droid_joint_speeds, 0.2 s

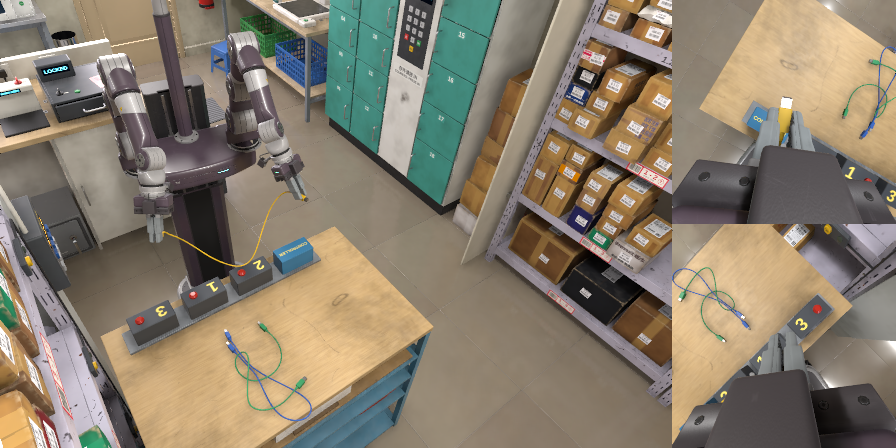R joints -2 -2 25 108 -34 26 57, 475 -227 392, 44 -23 -87, -46 -89 0, 7. L joints -2 17 -9 127 -38 23 63, 475 228 391, 43 23 -87, 47 -88 0, 15. Torso joints 876. Base. Camera 1491 -249 1358, -61 37 -70, 48 88 5

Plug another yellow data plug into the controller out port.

[0.00, 0.02, 0.00, -0.01, 0.01, 0.00, -0.01, 1.00, 0.00, 0.01, 0.00, -0.02, 0.01, 0.00, 0.00, 1.00, 0.000, -0.002, 0.001, 0.00]
